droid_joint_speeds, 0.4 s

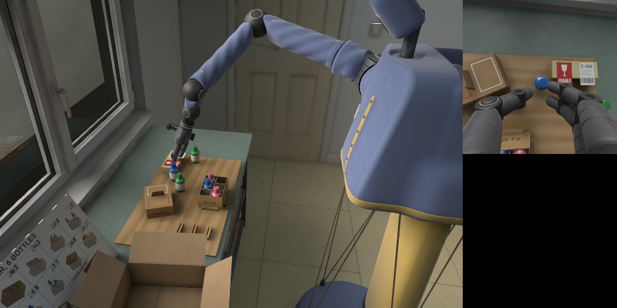R joints 106 30 -129 97 -55 -11 -112, 889 -224 162, 34 -10 -93, -6 -99 8, 24, tips 0 -24 176, 15 22 178, -15 23 178. Torso joints 738. Base. Camera 396 1185 1060, 14 -84 -52, -99 -17 1

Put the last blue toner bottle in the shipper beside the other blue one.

[-0.16, 0.07, 0.19, -0.13, -0.07, -0.07, -0.22, 0.84, 0.000, 0.000, 0.000, 0.000, 0.000, 0.000, 0.000, 0.000, 0.000, 0.000, 0.000, 0.000, 0.000]
